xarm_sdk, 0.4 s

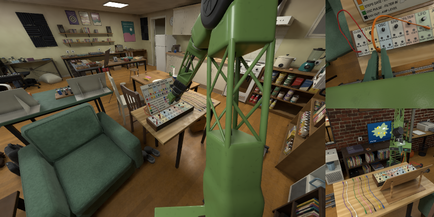R 772 108 1023, 40 25 -88, 60 -80 4, 9. Base. Head -2 35. Camera 28 192 1493, 82 -3 -57, -3 -100 0
arm.set_servo_cartesian([771.7, 107.7, 1023.0, 177.2, -28.1, 38.1])
arm.set_gripper_position(73)
base.move(0.0, 0.0, 0.0)
head.move(-1.9, 34.7)

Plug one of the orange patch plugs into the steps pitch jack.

arm.set_servo_cartesian([754.5, 129.7, 992.2, 178.7, -32.1, 37.7])
arm.set_gripper_position(0)
base.move(0.1, -0.1, 0.0)
head.move(-2.0, 34.7)
